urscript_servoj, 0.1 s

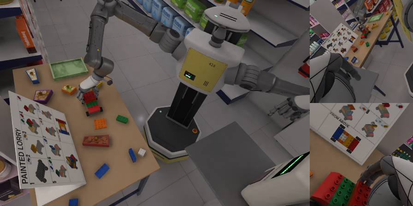R joints 94 98 -115 117 -128 51 -92, 505 -479 67, 0 -1 -100, 86 -51 0, 57, tips 13 14 134, 26 88 135, 8 88 135, -11 46 60. L joints -35 86 88 131 145 -93 -16, 269 400 378, 0 0 -100, -42 91 0, 55, tips 11 -2 134, 16 -100 136, 7 -47 80, -11 -44 71. Torso joints 615. Base. Camera 923 55 867, -60 -20 -77, -49 86 16
servoj([1.6320, 1.7041, -2.0114, 2.0374, -2.2334, 0.8834, -1.6070]) # right
rq_move(115) # right
set_thumb([0.013, 0.014, 0.134]) # right
set_index([0.026, 0.088, 0.135]) # right
set_middle([0.008, 0.088, 0.135]) # right
set_ring([-0.011, 0.046, 0.060]) # right
servoj([-0.6103, 1.5065, 1.5393, 2.2828, 2.5300, -1.6318, -0.2805]) # left
rq_move(120) # left
set_thumb([0.011, -0.002, 0.134]) # left
set_index([0.016, -0.100, 0.136]) # left
set_middle([0.007, -0.047, 0.080]) # left
set_ring([-0.011, -0.044, 0.071]) # left
set_torso([0.615])
set_base([0.000, 0.000, 0.0000])

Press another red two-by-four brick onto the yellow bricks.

servoj([1.6064, 1.6864, -2.0208, 2.0264, -2.2525, 0.8658, -1.5844]) # right
rq_move(151) # right
set_thumb([0.016, 0.051, 0.125]) # right
set_index([0.024, 0.068, 0.132]) # right
set_middle([0.006, 0.070, 0.131]) # right
servoj([-0.6096, 1.5132, 1.5411, 2.2805, 2.5315, -1.6306, -0.2761]) # left
set_thumb([0.010, -0.003, 0.134]) # left
set_ring([-0.011, -0.044, 0.070]) # left
set_torso([0.614])
set_base([0.000, 0.000, -0.0001])
